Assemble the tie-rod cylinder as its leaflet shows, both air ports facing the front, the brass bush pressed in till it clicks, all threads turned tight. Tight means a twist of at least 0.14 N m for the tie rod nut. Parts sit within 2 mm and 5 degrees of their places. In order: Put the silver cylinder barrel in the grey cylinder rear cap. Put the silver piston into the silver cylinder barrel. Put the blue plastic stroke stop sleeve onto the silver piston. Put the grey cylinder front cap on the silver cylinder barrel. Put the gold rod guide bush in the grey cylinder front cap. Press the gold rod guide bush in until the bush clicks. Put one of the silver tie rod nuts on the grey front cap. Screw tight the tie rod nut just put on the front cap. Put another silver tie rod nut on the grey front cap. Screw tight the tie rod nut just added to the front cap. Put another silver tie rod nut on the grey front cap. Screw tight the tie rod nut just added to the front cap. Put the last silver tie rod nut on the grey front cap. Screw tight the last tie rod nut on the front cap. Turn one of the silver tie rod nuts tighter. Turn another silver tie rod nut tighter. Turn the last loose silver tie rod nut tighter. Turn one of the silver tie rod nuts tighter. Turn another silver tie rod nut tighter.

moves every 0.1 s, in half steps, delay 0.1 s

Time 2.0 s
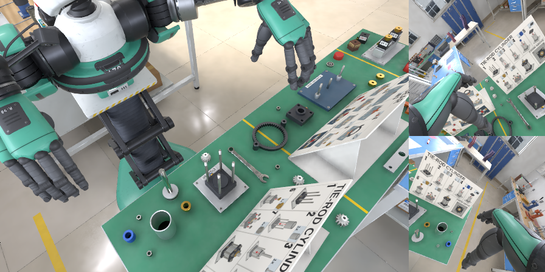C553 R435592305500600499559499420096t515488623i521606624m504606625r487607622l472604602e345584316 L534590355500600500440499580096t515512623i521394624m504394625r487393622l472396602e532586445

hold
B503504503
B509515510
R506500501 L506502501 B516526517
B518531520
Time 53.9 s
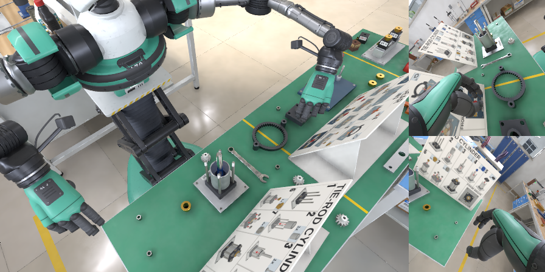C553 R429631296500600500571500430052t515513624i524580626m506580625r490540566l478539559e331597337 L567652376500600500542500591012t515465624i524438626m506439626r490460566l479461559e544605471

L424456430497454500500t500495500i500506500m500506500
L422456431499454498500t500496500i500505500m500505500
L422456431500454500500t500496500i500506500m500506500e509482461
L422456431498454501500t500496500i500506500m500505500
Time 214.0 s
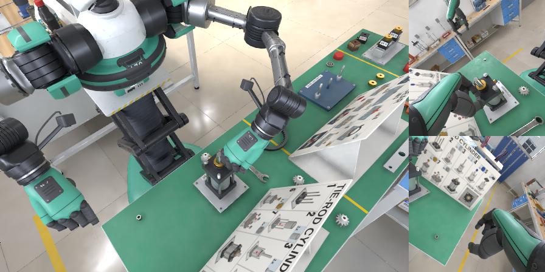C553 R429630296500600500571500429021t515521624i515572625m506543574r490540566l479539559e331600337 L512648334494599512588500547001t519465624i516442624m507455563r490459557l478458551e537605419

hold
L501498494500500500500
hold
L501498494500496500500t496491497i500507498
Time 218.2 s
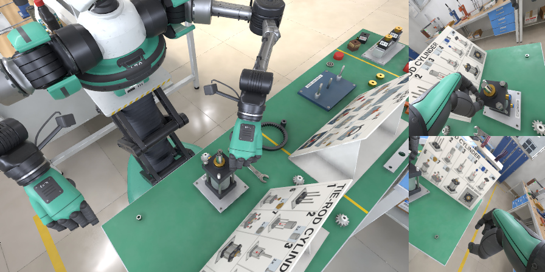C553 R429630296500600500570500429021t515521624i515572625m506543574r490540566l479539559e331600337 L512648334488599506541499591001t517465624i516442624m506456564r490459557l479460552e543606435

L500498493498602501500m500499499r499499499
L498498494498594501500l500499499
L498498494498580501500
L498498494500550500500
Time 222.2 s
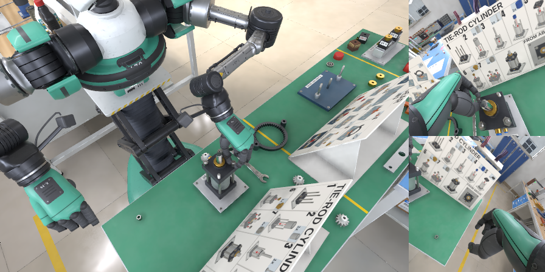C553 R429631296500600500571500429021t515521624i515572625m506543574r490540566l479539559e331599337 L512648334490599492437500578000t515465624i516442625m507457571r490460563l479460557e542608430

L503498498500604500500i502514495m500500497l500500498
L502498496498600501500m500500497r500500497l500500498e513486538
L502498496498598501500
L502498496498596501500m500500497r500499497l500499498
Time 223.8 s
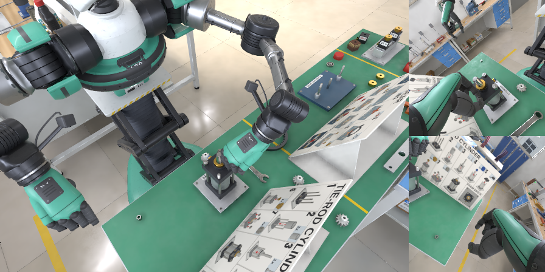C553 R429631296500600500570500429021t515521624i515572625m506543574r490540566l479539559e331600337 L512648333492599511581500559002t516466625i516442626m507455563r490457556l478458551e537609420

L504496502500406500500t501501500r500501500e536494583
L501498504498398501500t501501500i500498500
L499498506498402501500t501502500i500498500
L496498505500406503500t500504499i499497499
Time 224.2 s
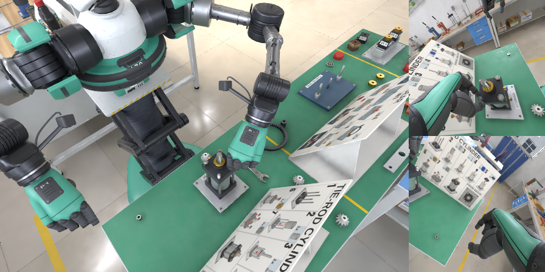C553 R429630296500600500570500429021t515521624i515572625m506543574r490540566l479539559e331600337 L512647334487599503520500598006t517468625i516439626m507455563r490458556l478458551e543607436

L495500504498408501500t500504499i499497499e505502524
L497500502498404501500t499502500i499497500m500501503r500501502l500501501e496528498
L498500504500396500500t499500500m500501507r500501506l500500503
L497500502500392500500m500500505r500501505l500501504
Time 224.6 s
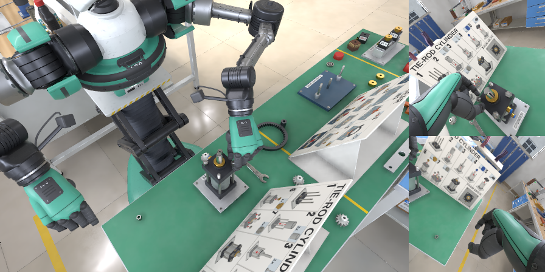C553 R429631296500600500570500429021t515521624i515572625m506543574r490540566l479539559e331600337 L512648334488599493450500586010t516471624i515435626m507457567r491460560l478459553e543610437

L496498501500400500500t499499500m500500503l501503504
L496500501500420500500m499500502r500500502l501502505e478494437
L498500501502456499500r500500502
Lm500500502
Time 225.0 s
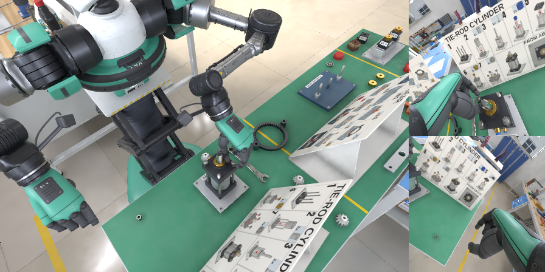C553 R429631296500600500570500429021t515521624i515572625m506543574r490540566l479539559e331600337 L511647334492599487416501555009t514470624i515435626m506457570r491460563l479461558e540609426

Lm500500502r500500502
Lm500500502r500500502l500500501
Lm500500502
Lt502501501m500500502
Lm500500502
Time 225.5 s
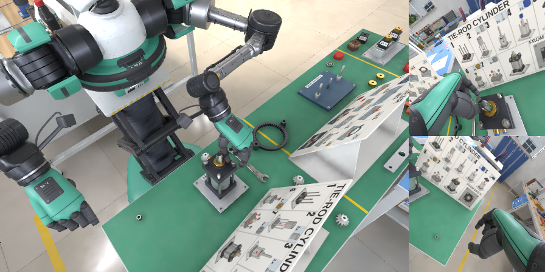C553 R429631296500600500570500429021t515521624i515572625m506543574r490540566l479539559e331600337 L511647334492599488416500554009t514470625i515435626m506457573r491460565l479461559e540609425

hold
L498500501500498500500t502496500i501505500m500500502r499500501
L498502501500492500500t501494500i501506500
L497504500500488500500t501494500i501506500r500500501
L499502498t500494500i500502500
L502502499i500501499
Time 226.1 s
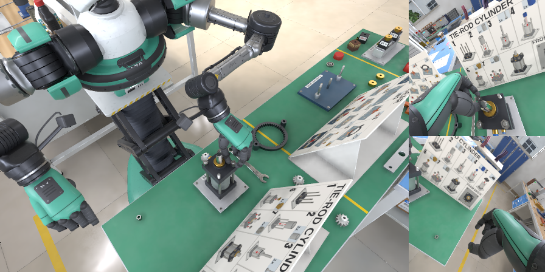C553 R429631296500600500570500429021t515521624i515572625m506543574r490540566l479539559e331600337 L511648334493599487413500549002t515464625i516439626m507457575r490460566l478461559e539610424

Lt501495498i501508498m500500499r500500499
L503500500500506500500t501489496i502513496m500500497r500500497l500500498
L502500499500520500500t501490496l501500497
L502500499500542500500t500493498i501508498m500500497r500500497
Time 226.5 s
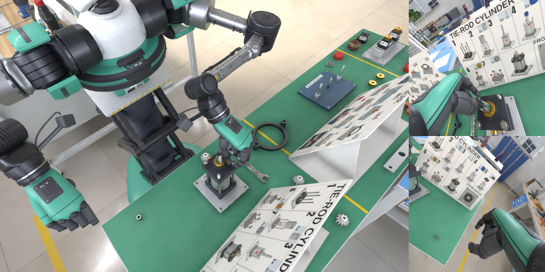C553 R429631296500600500570500429021t515521624i515572625m506543574r490540566l479539559e331600337 L511648334492599488416500555000t515464625i516441626m507457572r490460564l479461558e540610425

L503498498500576500500i501507498m500500497r500500497l501499497e523490558
L503500498502600499500t501491497m500500497
L503500498500604500500t501489496i501508497m500500497r500500497l500500498
L502500496498600501500t501487496i501510497m500500497r500500497l500500498e509488533
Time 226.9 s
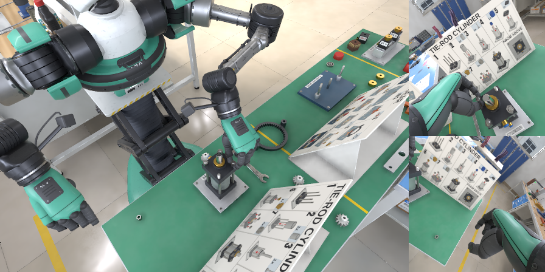C553 R429630296500600500570500429021t515521624i515572625m506543574r490540566l479539559e331600337 L512648334488599495458499591001t515465625i516441626m507457569r490460561l479460555e543609437

L502498496498598501500t501487496i502512496m500500497l500500498
L502498496498596501500t501485495i502512496m500500497r500499497l500499498
L501498494498598501500t501483494i502514495m500500497l500499498
L501498494500604500500m500500497
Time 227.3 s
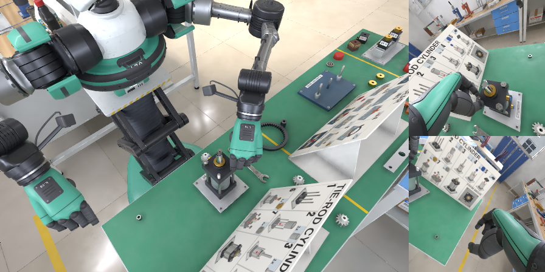C553 R429631296500600500570500429021t515521624i515572625m506543574r490540566l479539559e331600337 L512648334488599506538499593001t516465625i516442626m507456565r491459557l479459552e543609434

L498498494500604500500t500484494i502513495m500499498r499499499l500499499
L498498494498592501500m500499498l500499499
L498498497500570503500
L499496498501538502500r500498499
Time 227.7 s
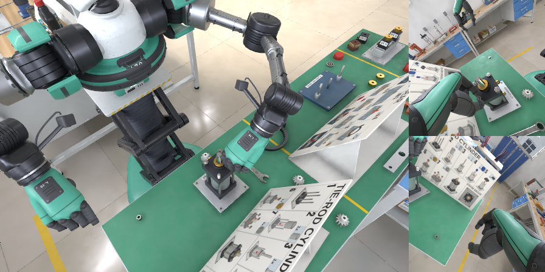C553 R429630296500600500570500429021t515521624i515572625m506543574r490540566l479539559e331600337 L512648333493599511586501550001t517465625i516443625m507455563r490458556l478458551e536610419

hold
hold
L502496499500488500500t498486495i502511496e508492511
L503494500500470500500t499494499i501505499
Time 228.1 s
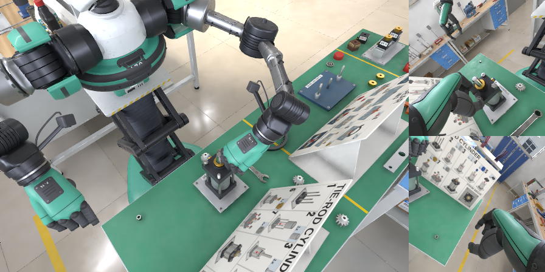C553 R429630296500600500571500429021t515521624i515572625m506543574r490540566l479539559e331600337 L512648333493599512589501546001t517465625i516442625m507455563r490457556l478458551e536610418

L503494500500436500500t500501500i500499500
L503496500500406500500
L501498504500396500500t501502500i499498500
L499498506498398501500t501502500i500498500
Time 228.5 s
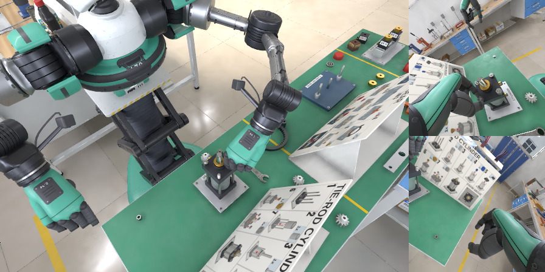C553 R429631296500600500570500429021t515521624i515572625m506543574r490540566l479539559e331600337 L512648333489599507553500585004t516467625i516440626m507455563r490457556l478458551e542609433

L496500505498402501500t501503500i499497500
L495500504498406501500i500497499e503514520
L497500502500404500500m500500502r500501502l500501501e495528496
L497500502501396502500t499501500i500499500m500501505r500502506l500502504
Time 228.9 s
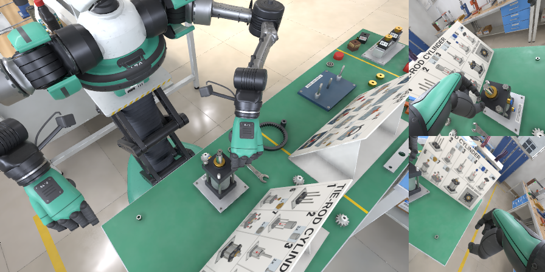C553 R429631296500600500570500429021t515521624i515572625m506543574r490540566l479539559e331600337 L512648334486599496475500597009t517470625i515437625m507455563r490457556l478458551e543611438

L497498502500394500500m500501504r500501504l501503504
L497498502500402500500m499501507r500502506l501501505
L497500502500422500500t499500500m499500505r500501505e479496441
L498502501502458499500l500500503
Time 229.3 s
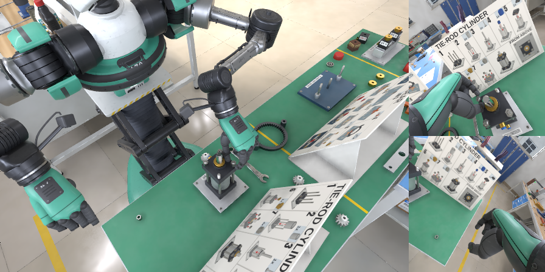C553 R429631296500600500570500429021t515521624i515572625m506543574r490540566l479539559e331600337 L511647334491599487419500559009t515470625i515436626m506457570r490459563l479460556e540612427

Lm500500502
L498500501t502500500m500500502r500500501l500500502
L498500501502500499500m500500502
hold
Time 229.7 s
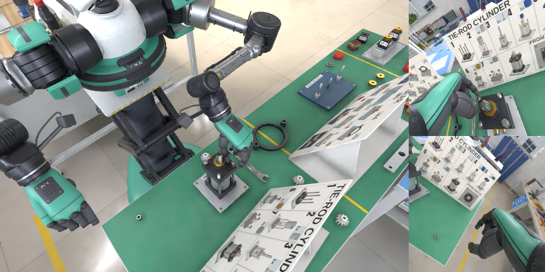C553 R429631296500600500571500429021t515521624i515572625m506543574r490540566l479539559e331600337 L511648334492599487416500554008t514469625i515436626m506457573r490460565l478461559e539611425

hold
L499502498500494500500t501495500i500505500m500500501r500500501
L499502498500488500500
L500502500t501495500i500506500
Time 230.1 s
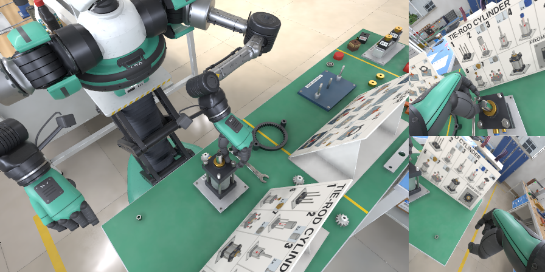C553 R429631296500600500570500429021t515521624i515572625m506543574r490540566l479539559e331600337 L511648334493599487414500551005t514467624i515438626m506457573r490460566l478460559e539611424

L502502499t500495500i500501500
Lt501499500i501504499
L500500500500502500500t501493497i501508497m500500499r500500499
L502500499500516500500t501488495i502513495m500500497r500500497l501500498
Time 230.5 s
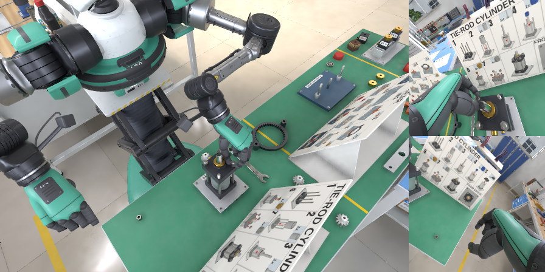C553 R429631296500600500570500429021t515521624i515572625m506543574r490540566l479539559e331600337 L511648334493599487413501550002t515465625i516440626m506457574r490460566l478460559e538612424

L502500499500538500500t501485495i502515495e515492531
L502498499502570499500m500500497r500500497l501500497
L503498498502598499500t502485495m500500497r500500497
L503498498500608500500m500500497r500500497l500500498e518492559
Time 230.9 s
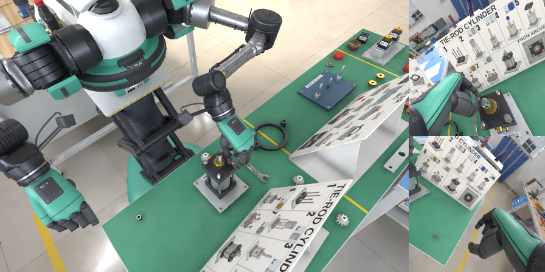C553 R429631296500600500571500429021t515521624i515572625m506543574r490540566l479539559e331600337 L511648334489599493446500584000t515465624i516442625m506457570r490460562l479460556e542610434

L502498496498604501500t502486495m500500497r500500497l500500498e512484536
L504498495498600501500
L504498495498598501500m500500497r500500497l500499498
L501498494498598501500
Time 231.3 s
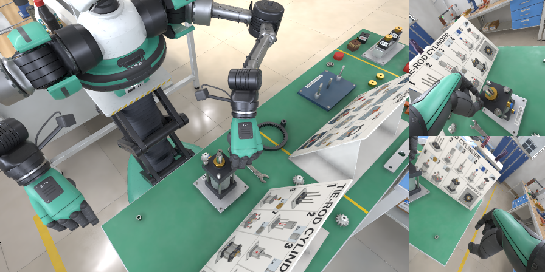C553 R429630296500600500570500429021t515521624i515572625m506543574r490540566l479539559e331600337 L512648334487599502510499600001t516465624i516443625m506456568r490460560l479460554e543609437

L501498494500604500500t500485495m500500497r500499497l500499498
L499498496500604500500
L499498496498594501500
L498496497500572503500t499485495i502512496m500499498r499499499l500499499
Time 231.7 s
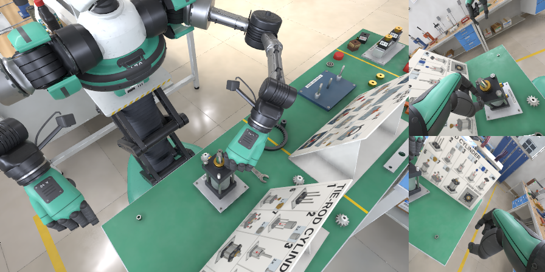C553 R429631296500600500570500429021t515521624i515572625m506543574r490540566l479539559e331600337 L512648333492599510579500561001t517466624i516443625m506456564r490459557l478459552e538611422

L499496498501540502500e480488460
hold
Lt498484494r500498499
hold
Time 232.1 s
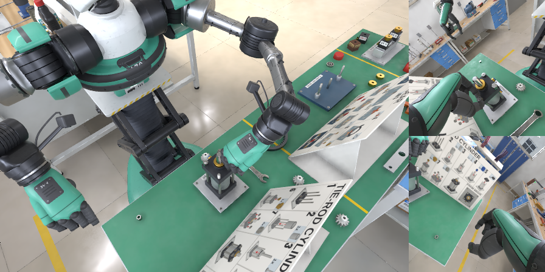C553 R429630296500600500571500429021t515521624i515572625m506543574r490540566l479539559e331600337 L512648333493599512589500546002t517465624i516442626m506455563r490458556l478458551e535610417

L500498497500496500500t499489497i501508497r500499500
L502496499500486500500t500498499i500502499r500501500
L503494500500466500500t501501500i500499500
L504496502500430500500t501502500i500499500r500501500
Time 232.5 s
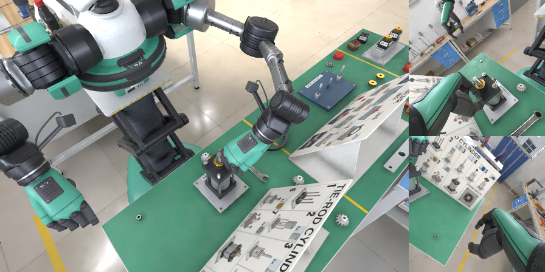C553 R429631296500600500570500429021t515521624i515572625m506543574r490540566l479539559e331600337 L512648333492599511583500556003t516466624i516441626m506455563r490458556l478458551e537611421

L502498503500402500500t501502500i500498500
L500498507500396500500t500502500i500498500e531484579
L498498507498400501500t500504500i499496500
L496500505498404501500t500503500e511498542
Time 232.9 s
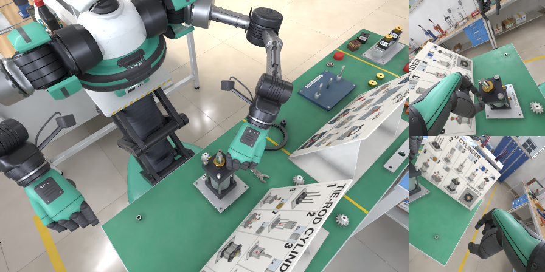C553 R429630296500600500570500429021t515521624i515572625m506543574r490540566l479539559e331600337 L512647334488599505533499595007t517469625i516439626m506455563r490458556l478458551e543608436

L497502502498406501500t500501500m500500502r500501502l500501501e499528516
L497500502498402501500t499500500r500503503l500500503
L497500502500394500500m500501507r500501506l501502505
L497498502500394500500m500501504l500501503
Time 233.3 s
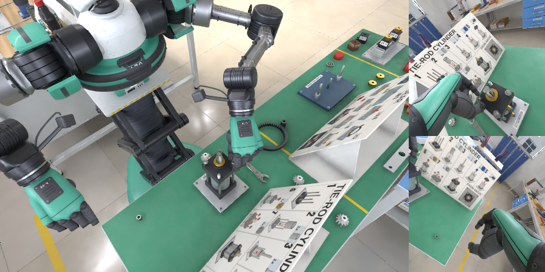C553 R429631296500600500570500429021t515521624i515572625m506543574r490540566l479539559e331600337 L512648334487599494462500593010t516471625i515436626m507455564r490460558l478459553e543612436

L496498501500404500500t499500500m500501507r500500503l501503504e478502432
L496500501502430499500m500500505r500500502
L498500501502466499500m500500505r500500502l501501503
Lr500500502
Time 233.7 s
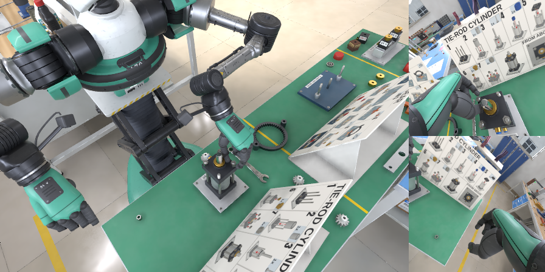C553 R429631296500600500571500429021t515521624i515572625m506543574r490540566l479539559e331600337 L511647334492599487416501554009t513470624i515436626m507457573r490460563l479462558e539613426

Lr500500502
Lt503500500r500500502
hold
Lt503500500
hold
